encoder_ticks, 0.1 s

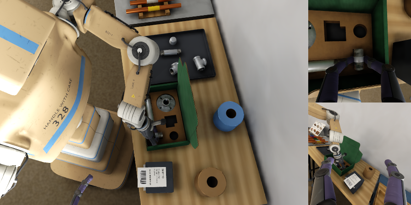R joints -31 47 53 141 -48 29 145, 306 -266 348, 56 82 -7, 80 -52 29, 126, tips 0 -74 146, 0 74 147. L joints 90 -12 -119 86 -64 -20 -56, 400 23 37, 37 0 -93, 40 -91 15, 19, tips 0 16 145, 0 -19 146. Torso joints 527. Base. Camera 446 -231 1181, -8 33 -94, 97 26 1
1694,2578,2654,3654,1506,2375,3702,126,0,-74,146,0,74,147,3075,1913,691,3028,1316,1816,1414,19,0,16,145,0,-19,146,527,0,0,2048

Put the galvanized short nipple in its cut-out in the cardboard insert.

1694,2578,2654,3654,1506,2376,3702,126,0,-74,146,0,74,147,3076,1914,691,3029,1316,1816,1414,4,0,2,139,0,4,136,527,0,0,2048
